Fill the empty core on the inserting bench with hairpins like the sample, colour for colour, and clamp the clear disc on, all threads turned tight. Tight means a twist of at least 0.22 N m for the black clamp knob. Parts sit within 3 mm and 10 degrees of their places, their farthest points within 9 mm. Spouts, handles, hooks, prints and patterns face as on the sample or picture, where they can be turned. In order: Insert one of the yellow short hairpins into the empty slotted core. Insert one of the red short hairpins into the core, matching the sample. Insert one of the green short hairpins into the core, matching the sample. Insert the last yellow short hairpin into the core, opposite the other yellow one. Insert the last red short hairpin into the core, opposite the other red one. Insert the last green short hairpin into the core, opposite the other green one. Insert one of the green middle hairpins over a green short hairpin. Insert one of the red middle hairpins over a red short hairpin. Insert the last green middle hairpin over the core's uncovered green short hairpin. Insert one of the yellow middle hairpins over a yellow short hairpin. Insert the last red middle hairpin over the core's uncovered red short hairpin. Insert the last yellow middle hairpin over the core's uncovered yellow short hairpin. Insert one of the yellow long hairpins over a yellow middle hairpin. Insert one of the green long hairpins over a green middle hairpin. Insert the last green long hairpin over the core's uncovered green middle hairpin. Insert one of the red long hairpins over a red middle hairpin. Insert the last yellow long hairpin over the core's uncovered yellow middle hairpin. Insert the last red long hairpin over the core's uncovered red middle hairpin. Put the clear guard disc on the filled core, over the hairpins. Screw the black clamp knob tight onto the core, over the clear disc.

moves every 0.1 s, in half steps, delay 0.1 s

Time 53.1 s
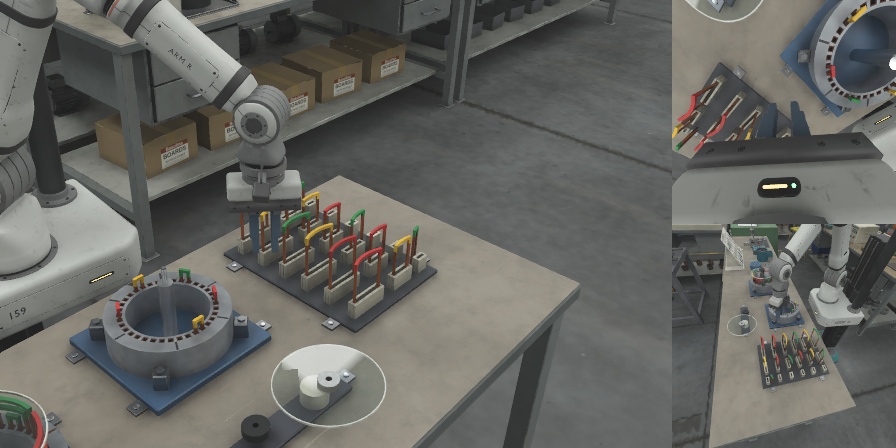C532 R477670496501600500401501485019e403563514

R596502558500524500500
R597504557500524500500
R598506559500526500500
R596506558502526499500
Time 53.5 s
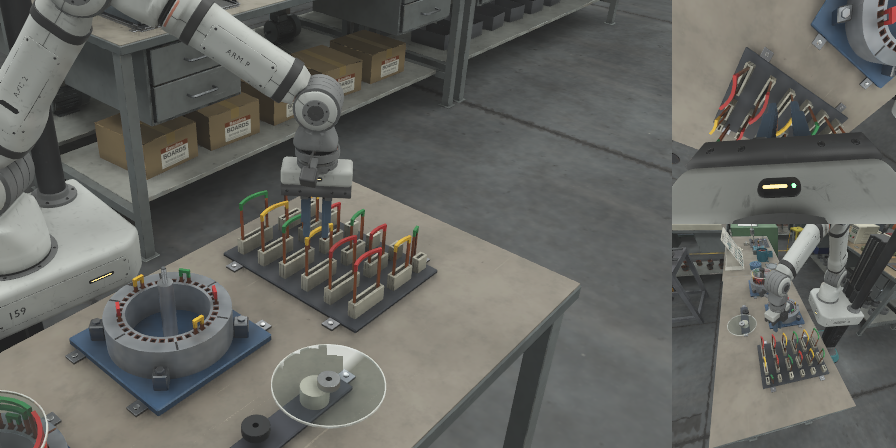C532 R500670509500600500400500505019e417571517

R596506558500524497500
R597508557499524498500
R596508558500524500500
R594512557500524500500
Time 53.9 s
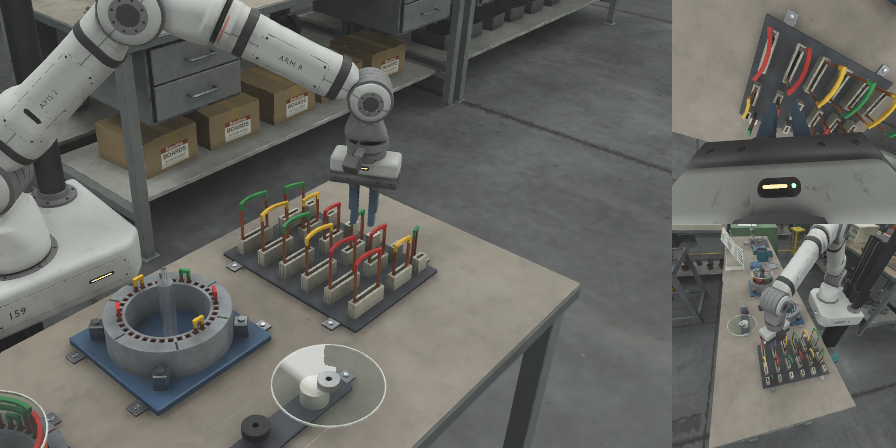C532 R520671521500600500403500523019e432583522

R590514552502522499500
R581516547500518497500
R558516535499512498500
R534514521
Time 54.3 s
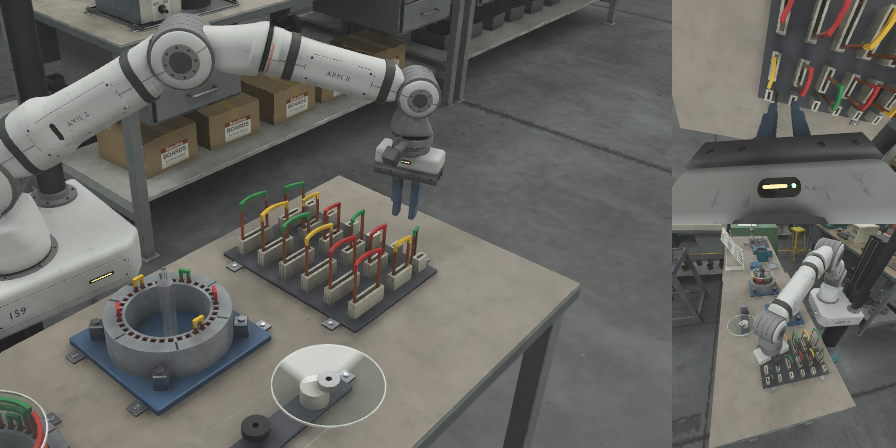C532 R538673532500600501407500538019e447602527

R515508508
R506502501502500499500
hold
hold
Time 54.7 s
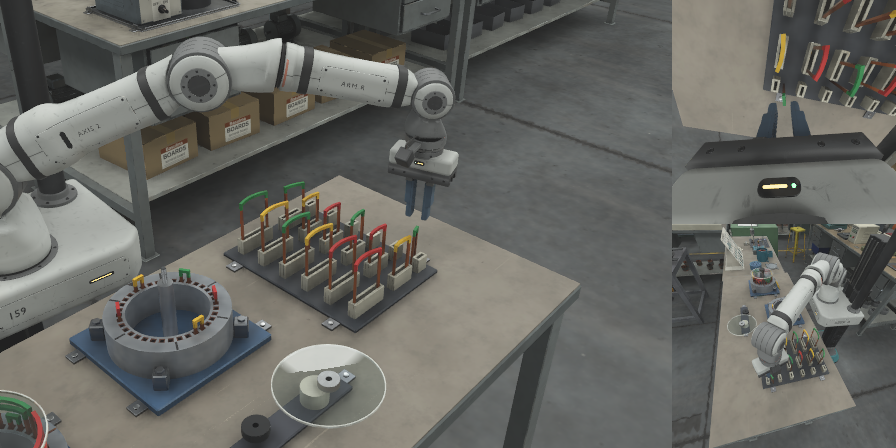C532 R543676535500600500408500540019e451610529

R500508500
R501518502
R500532503
R500540503
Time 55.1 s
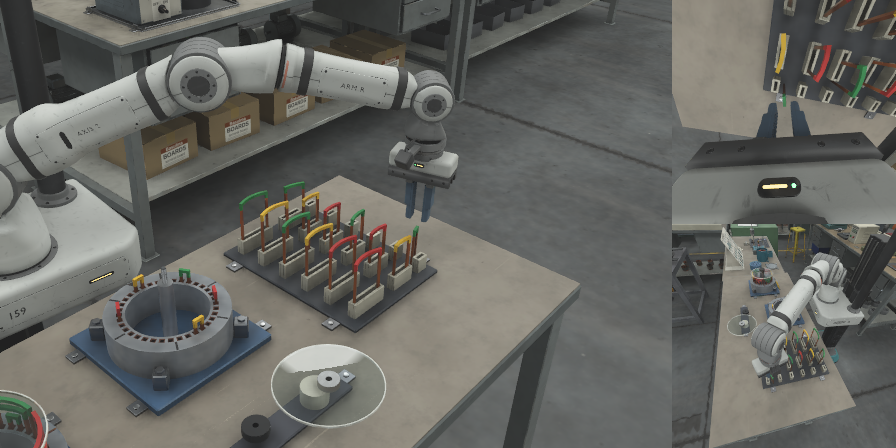C532 R543677535500600501408500540019e451610529

R501536502
R501524502500500500481
R500514500
hold
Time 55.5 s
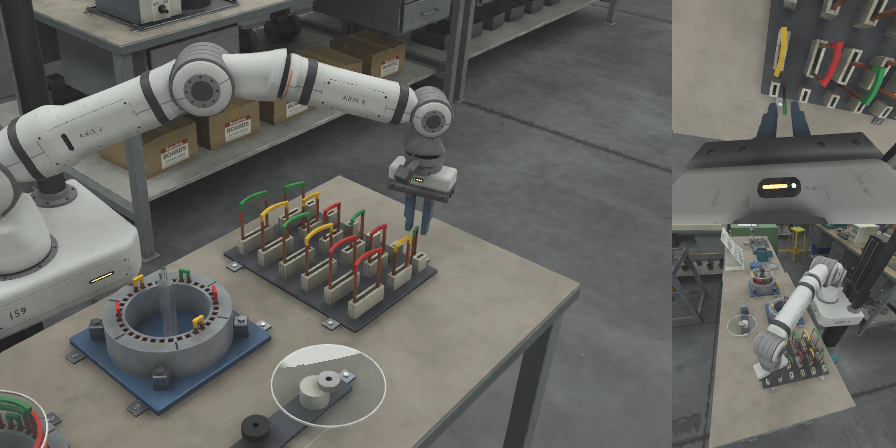C532 R543684535500600501408500540019e452612529

hold
R500500500
hold
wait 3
R500486500
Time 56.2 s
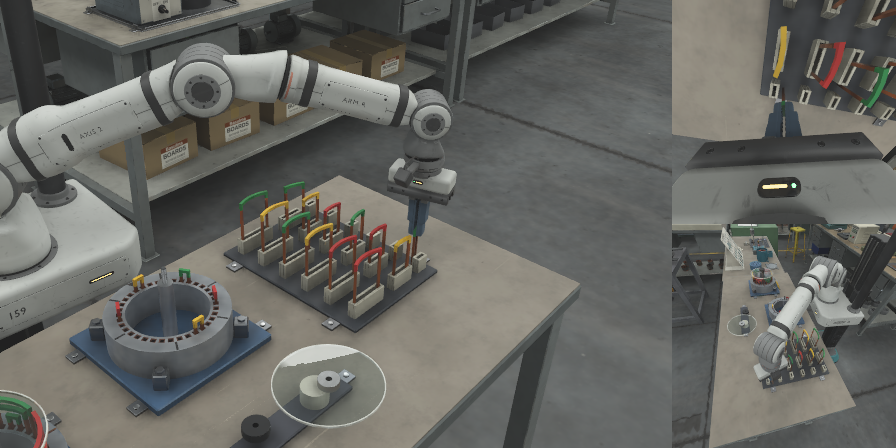C532 R543685535500600501408500540004e452612529

R500468500
R500436500
R496412498500498500500
R481402487500488500500
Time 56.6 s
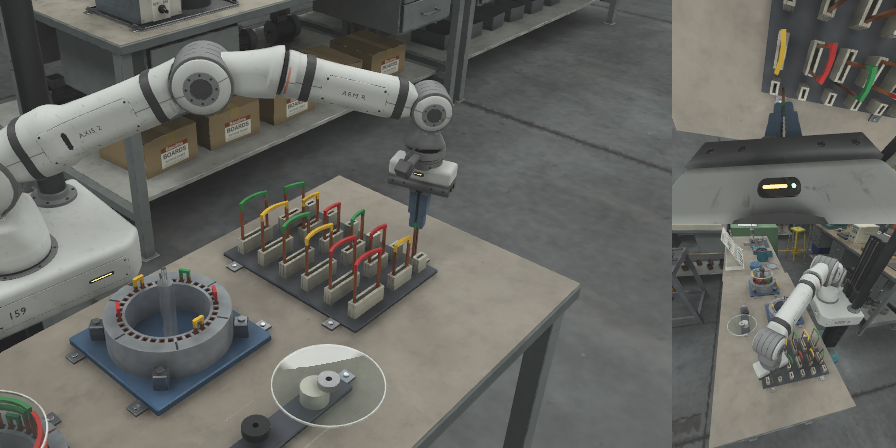C532 R543679535500600501408500540004e451611529

R463406474500476500500
R444424461500466500500
R431444451500462500500
R423466445498460501500
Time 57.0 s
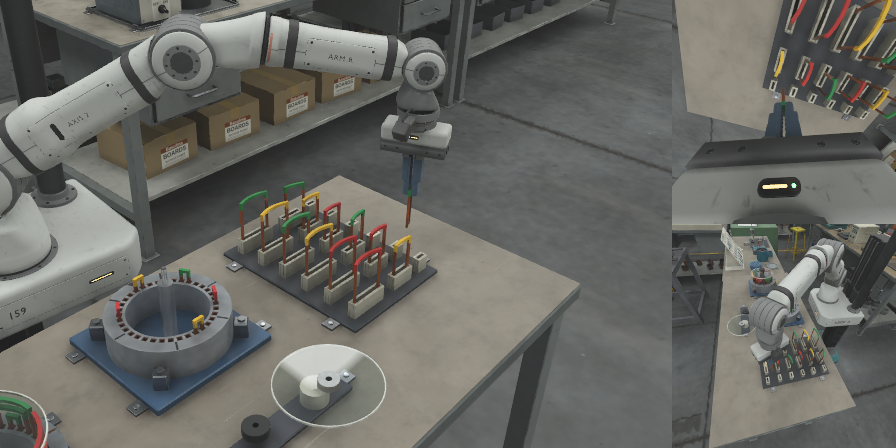C532 R537660531501600501403500526004e444597527

R418476443498460501500
R417488444498460501500
R417492441500460500500
R416498440501460502500
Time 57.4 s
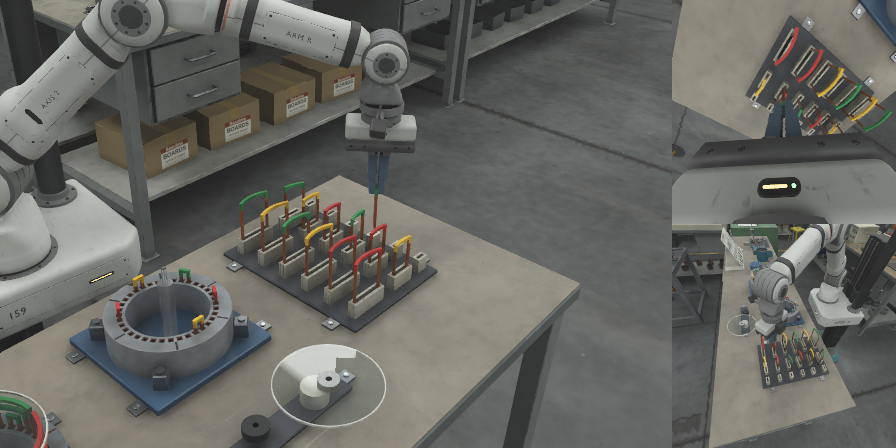C532 R520655519501600500400501498004e429580521

R416500440500460503500
R417502441498460501500
R417502441498460501500
R417502441500462500500
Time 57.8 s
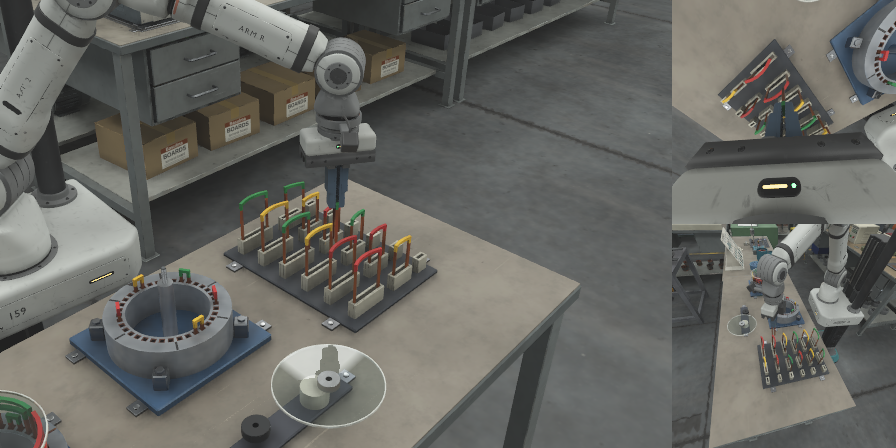C532 R503656507501600500405501469004e415569517

R417502441498462501500
R416502443498460501500
R416502443498460501500
R416504440500460500500
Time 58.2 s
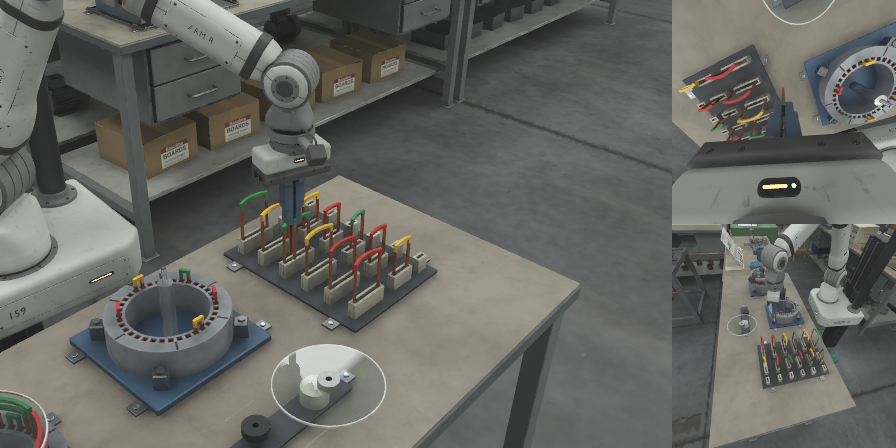C532 R486656495501600499417500444004e402562514

R416504440500460503500
R417502441500460503500
R417502441498460501500
R417502441498460501500
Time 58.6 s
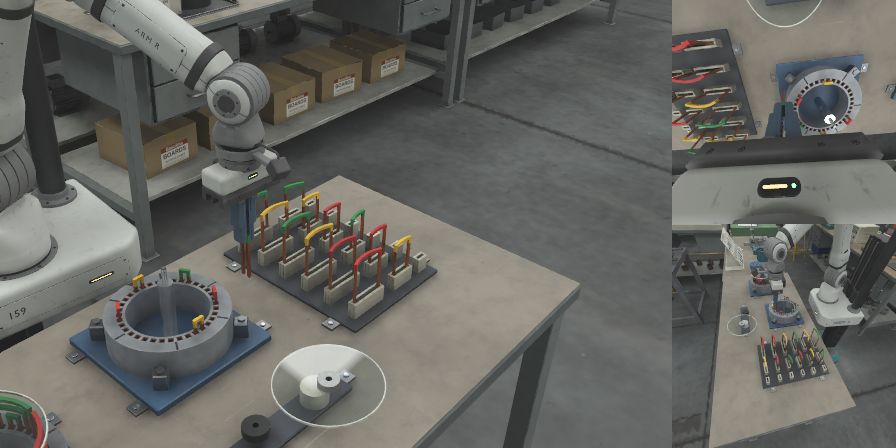C532 R468657483501600500436500423004e390558512

R417504441498460501500
R417506441498460501500
R417510441498460501500
R420520445498464501500
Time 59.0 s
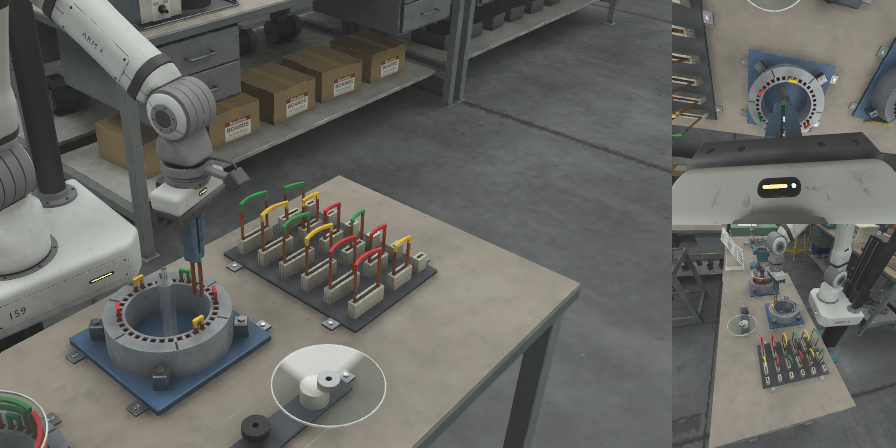C532 R451658471501600499461500408004e380556511

R431530451498470501500
R453534466500482500500
R477530482
R492518494
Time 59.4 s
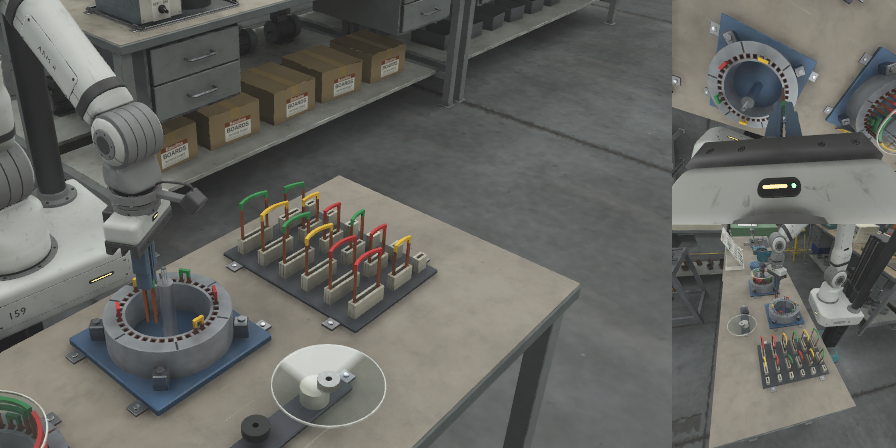C532 R437664461501600499481499402004e376555510

R499506498498500501500
hold
hold
R500510500
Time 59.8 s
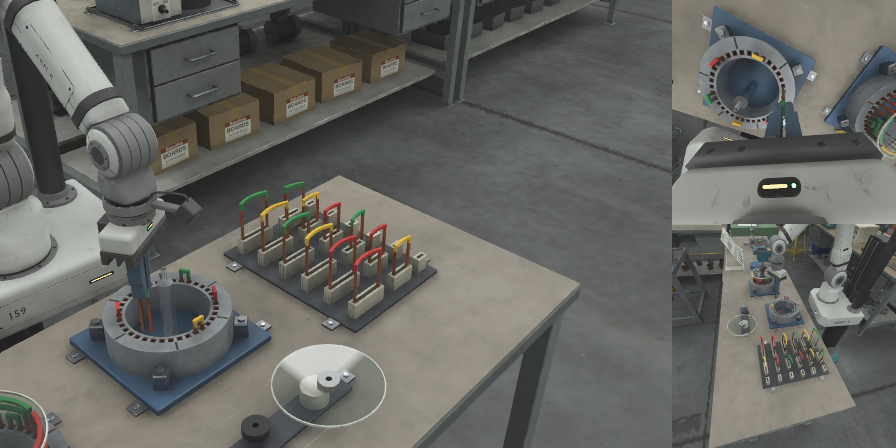C532 R436666460501600498481499402004e377555509

R500520500
R500524500
R500522500
R498520501
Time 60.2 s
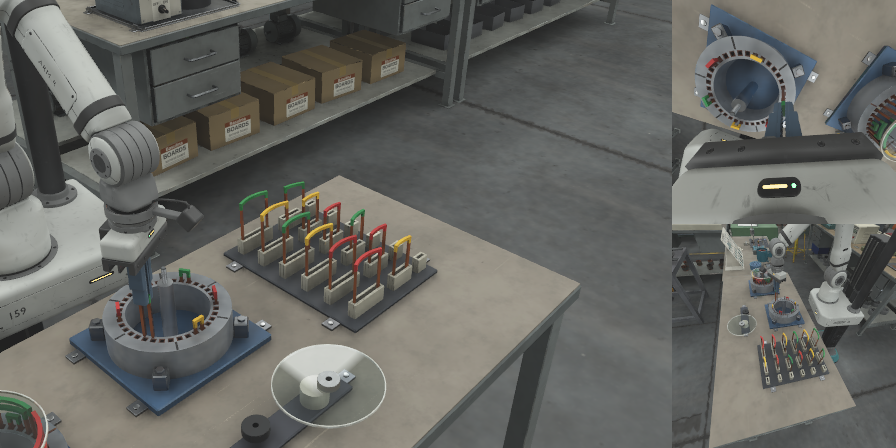C532 R436669460501600498481499402004e378556508

R498522501
R500528500
R502538499
R500548500
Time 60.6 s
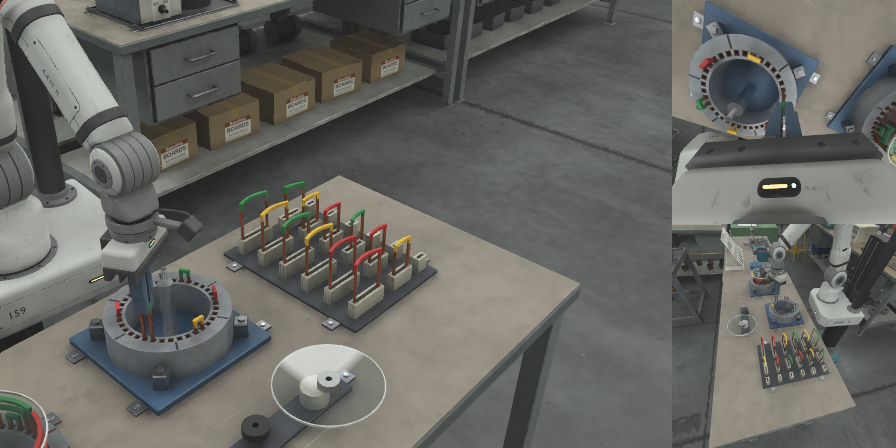C532 R436674461501600498481498402004e381557506

R500554500
R501548502
R501538502
R500522500
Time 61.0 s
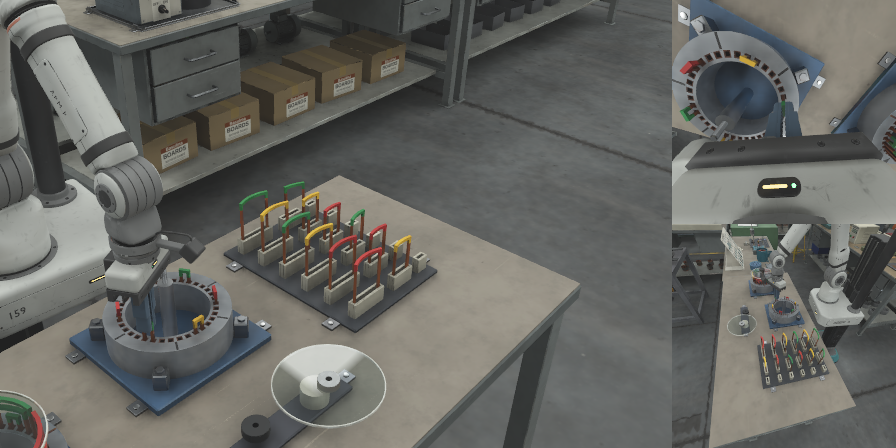C532 R436682460501600498481498402004e386558502

R500512500502500499500
hold
hold
R500508500500500500515
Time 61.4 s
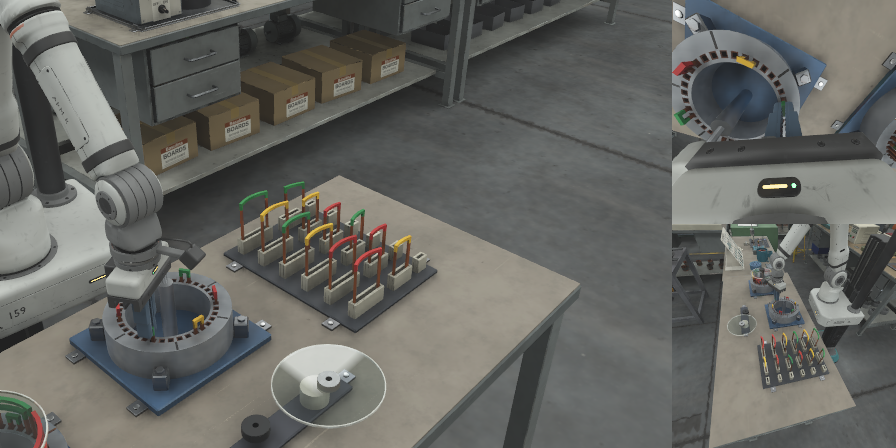C532 R436684460501600498481499402004e387559502

hold
hold
hold
R500496500
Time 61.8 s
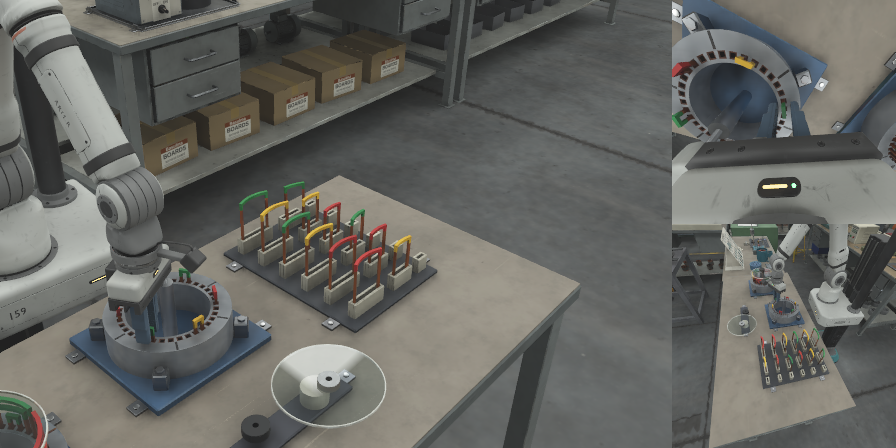C532 R436685460501600499481499402019e387559501

R501486502
R501468502500498500500
R505440512500494500500
R511418522500492500500
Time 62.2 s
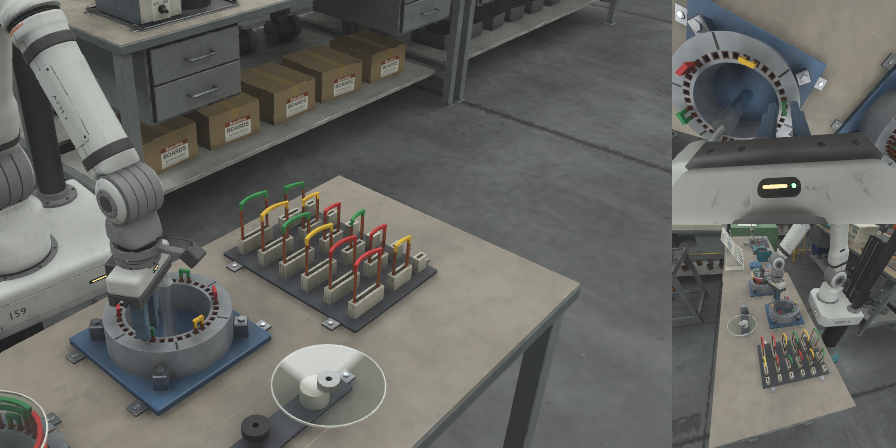C532 R436682461501600499482499402019e385558503

R523412546500486500500
R531420568501482502500
R539440587501480502500
R545458598500480500500
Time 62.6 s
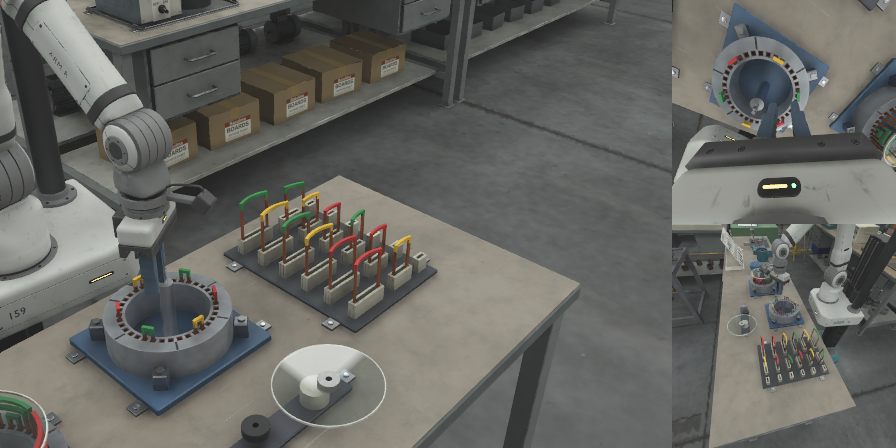C532 R440666469501600499491499400019e376555512

R549476602502482499500
R550488607503482500500
R550496607503480500500
R551502608503480500500
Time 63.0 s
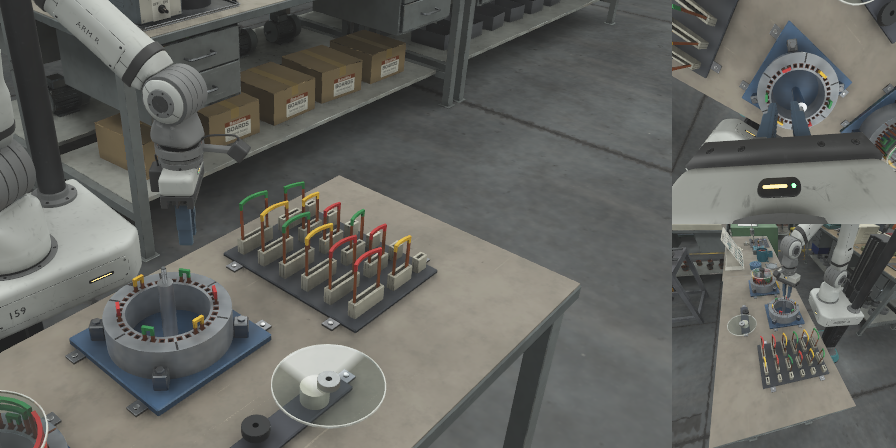C532 R450659490501600499504499400019e374554517

R550504607502480499500
R551504608502480499500
R551506608502480499500
R551506608501480502500
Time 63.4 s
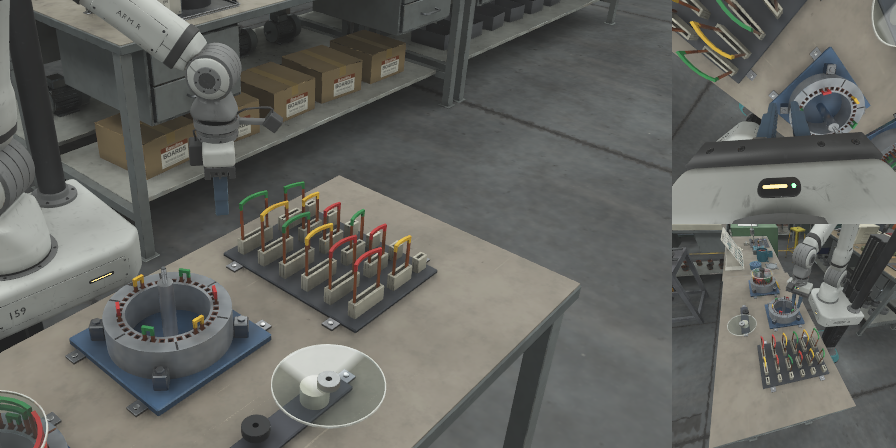C532 R460659512501600499519499402019e380555520

R550506607501480502500
R550506607503482500500
R549508608502482499500
R550512607502480499500
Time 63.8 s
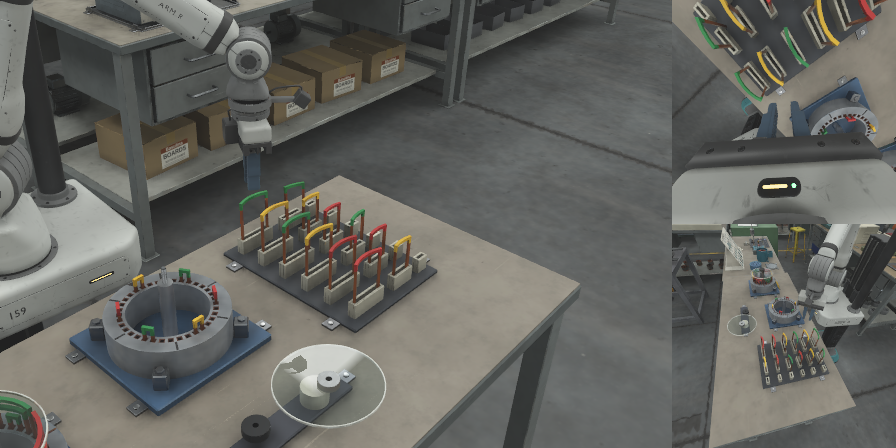C532 R470660533500600500532500405019e389558525

R550518607502480499500
R550524604503480500500
R545536595503484500500
R538546580502486499500
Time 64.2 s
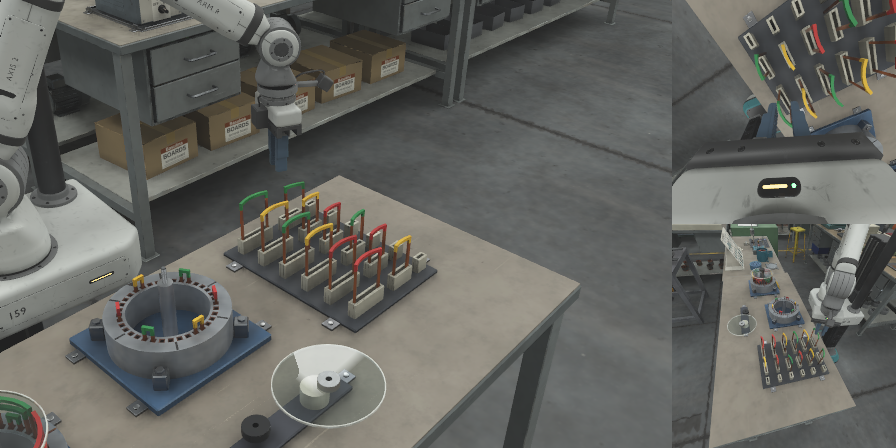C532 R480663555500600500545500411019e401562533

R524544550
R511536525502496499500
R504520507
R501508502
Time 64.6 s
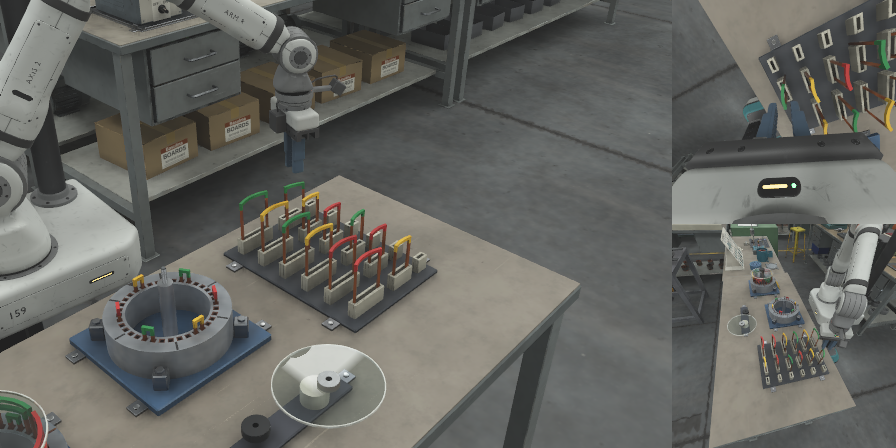C532 R486671567500600500551500414019e409568540

hold
hold
R499508498
R497518500500498500500
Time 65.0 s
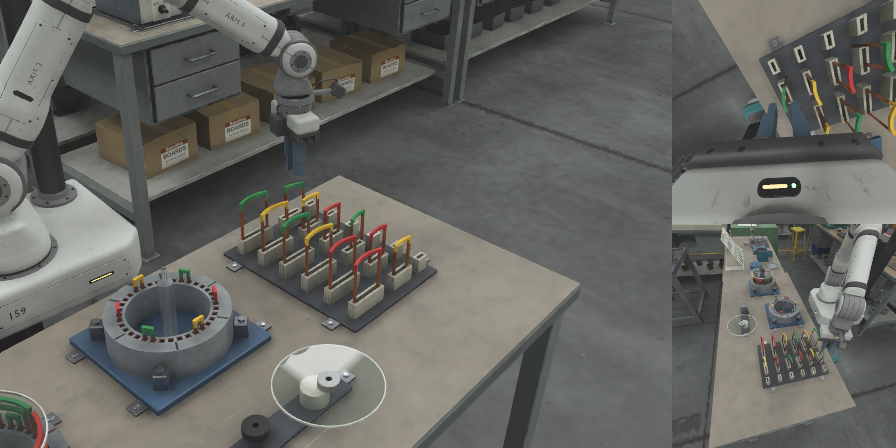C532 R486672567501600501551500414019e410568540

R497530500498496501500
R497536500500494500500
R499532498
R499524498500500500481
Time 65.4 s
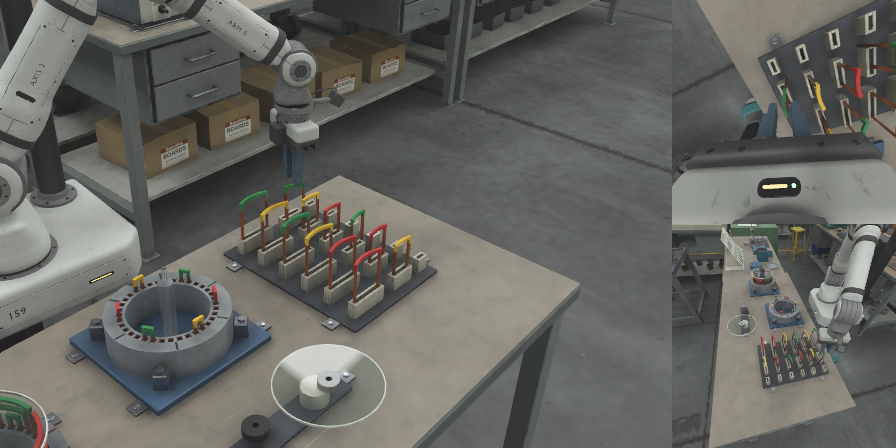C532 R485678567500600500553500415019e412569541

R500514500
hold
R500500500
hold
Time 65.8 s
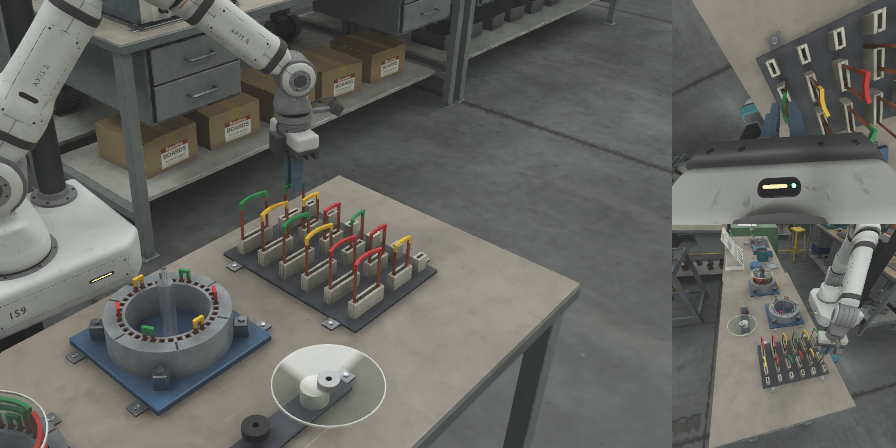C532 R485681567500600500553500415007e414570541

hold
hold
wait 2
R498488501
R498470501
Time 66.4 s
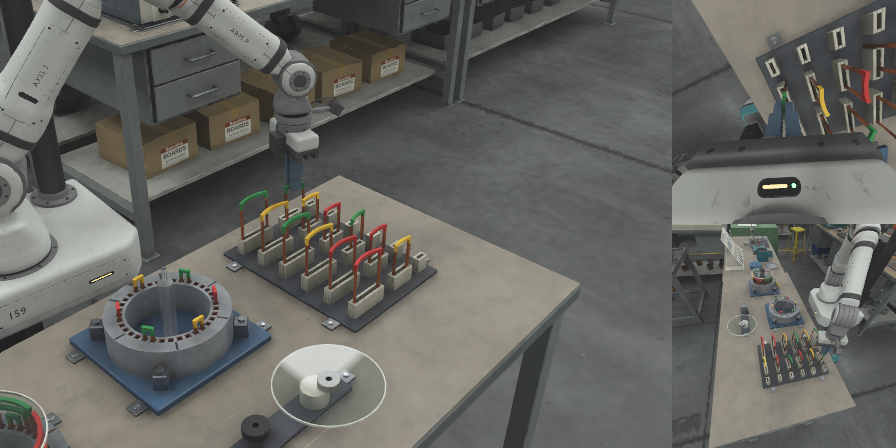C532 R485681567500600500553500415004e413570541

R500442500
R499418498
R493402488500508500500
R484398474500518500500
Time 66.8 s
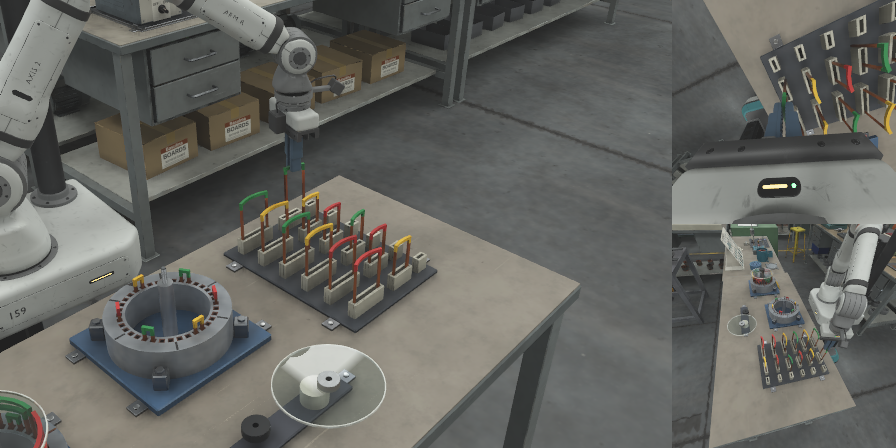C532 R485668567501600500553500415004e409567540

R470410452500524500500
R461428431500526500500
R451452416501526502500
R447472409500528503500
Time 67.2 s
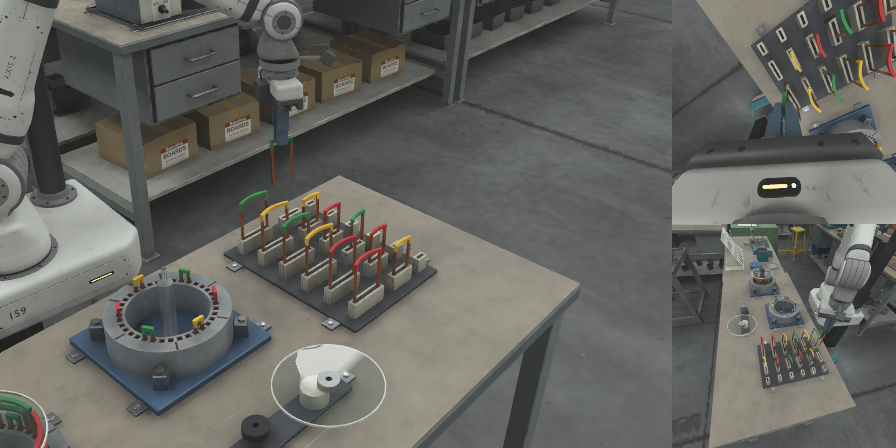C532 R479651556501600501538500407004e397561533

R445488406498528501500
R445498406498528501500
R442504405500528500500
R443510404498528501500
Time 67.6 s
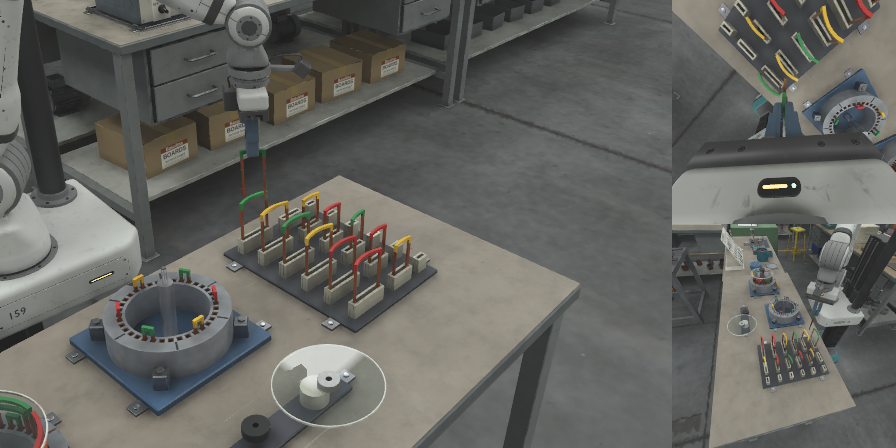C532 R467649536500600501519501402004e384556526

R443514404498526501500
R443514404498526501500
R445516406499528498500
R445518406497528500500
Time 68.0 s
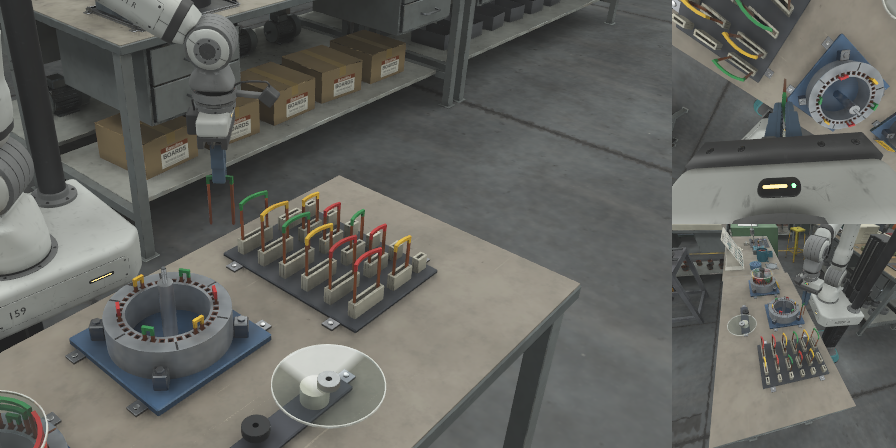C532 R455652517500600501499501400004e373554522

R448520410498524501500
R455522421498520501500
R468522443498514501500
R482518469
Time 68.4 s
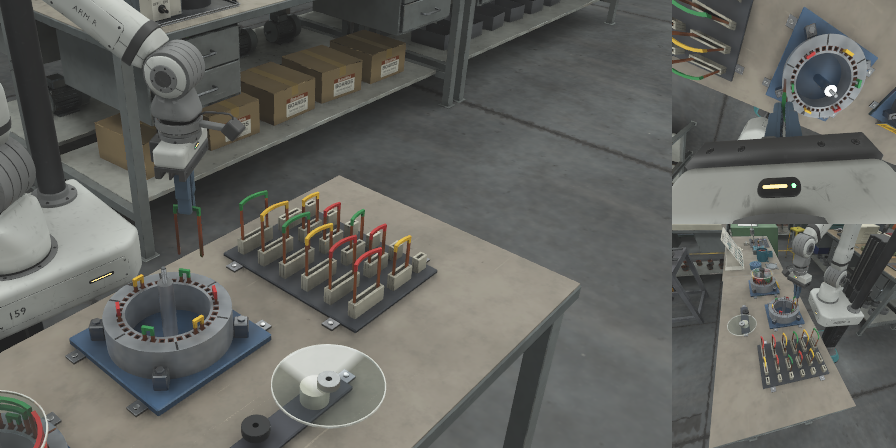C532 R445656500501600501483501402004e367554521

R494512487
R499504496
hold
hold
R500512500503500500500
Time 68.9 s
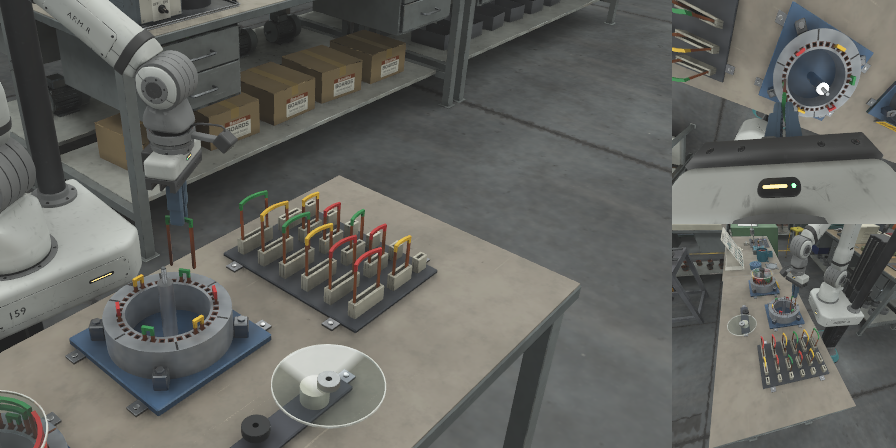C532 R444658497500600500481500402004e367554520

R500526500506500501500
R502536499
R500538500
R500534500
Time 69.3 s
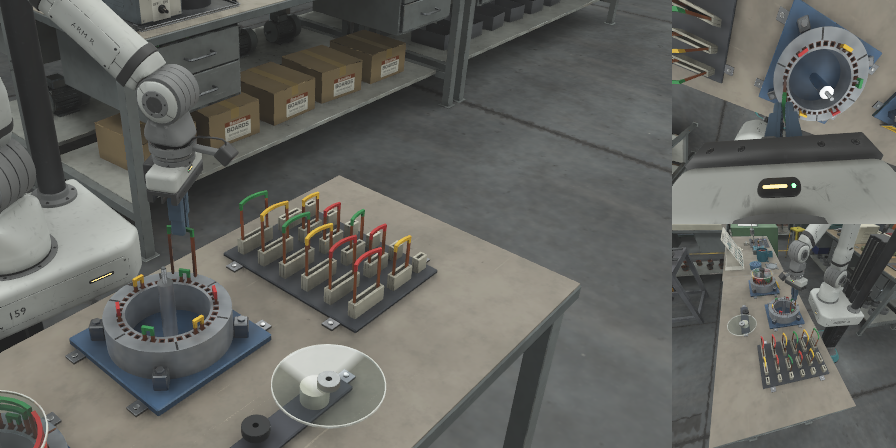C532 R444664497500600503481503402004e370554519

R500528500
R500526500
R500532500
R500546500
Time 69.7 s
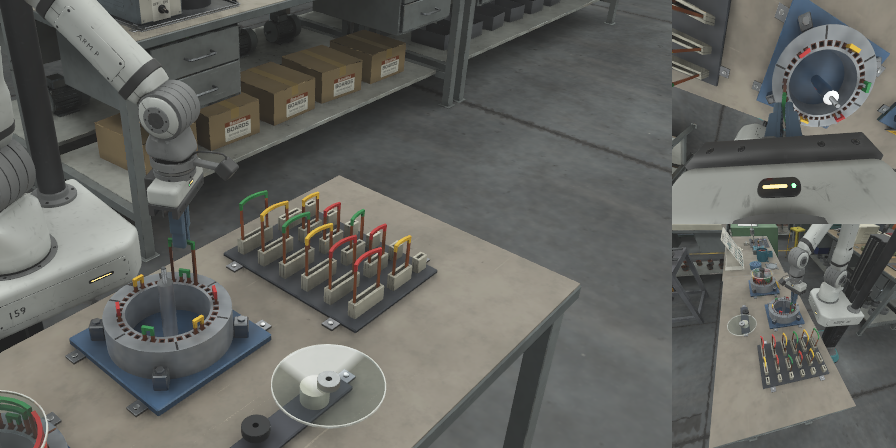C532 R444669497500600502481502402004e374554518

R500556500
R500554500
R500542500
R500524500
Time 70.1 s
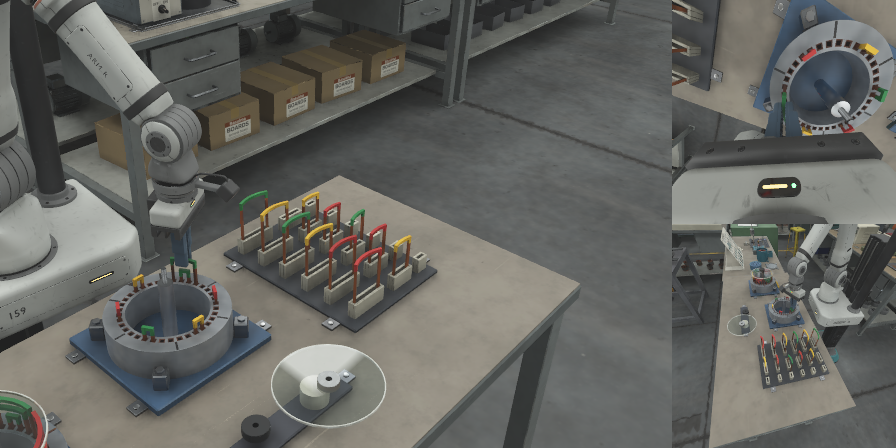C532 R444679497500600502481502402004e380555516

R500512500
hold
hold
R500508500500500500515
hold
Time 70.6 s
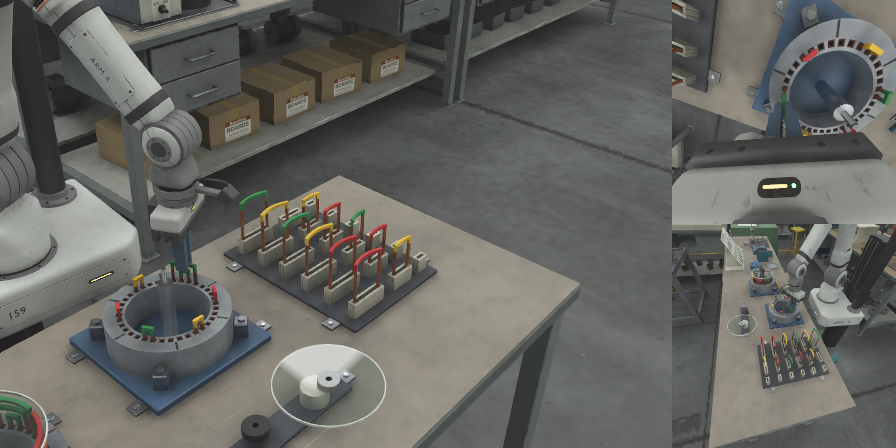C532 R444680497500600502481502402004e382556515

hold
hold
hold
hold
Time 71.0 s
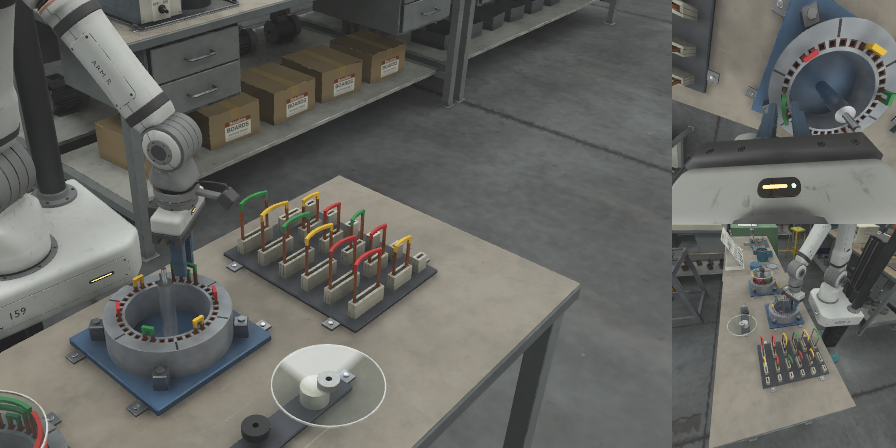C532 R444681497500600502481502402019e383556515

R500492500
R501480502
R512462505500494500500
R532442513500484500500
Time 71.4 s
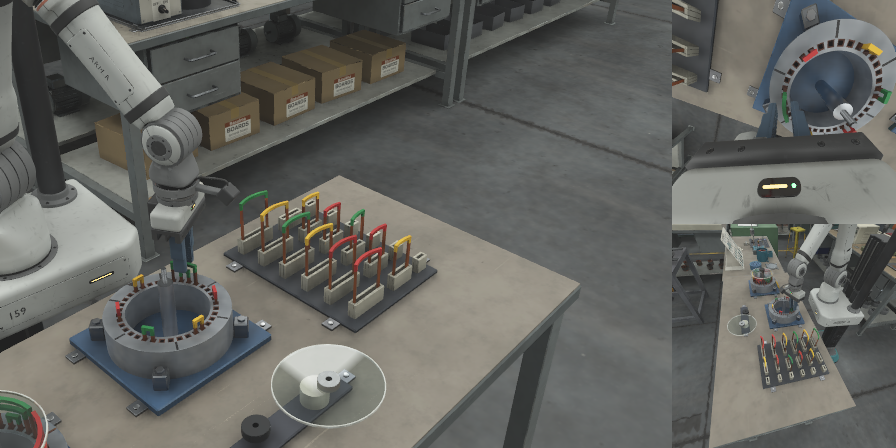C532 R444679497500600502481502402019e382556516

R556440523500474500500
R579452533500468500500
R596470537500464500500
R604484541500462500500
